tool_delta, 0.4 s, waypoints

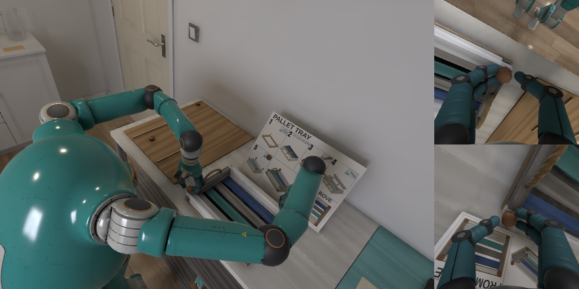R 353 778 548, 0 100 -1, -95 1 31, 26, tips 0 -20 145, 12 22 146, -12 22 147. L -28 779 631, 0 100 0, -91 0 41, 26, tips 0 22 145, 12 -21 146, -12 -22 147. Base. Camera 1683, 7 66 75, 99 -10 0

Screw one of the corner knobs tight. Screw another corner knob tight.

R500500499500500499508t500495500i500503500m500504500 L501497499499500405508t500504501i500496501m500496500 B500500500
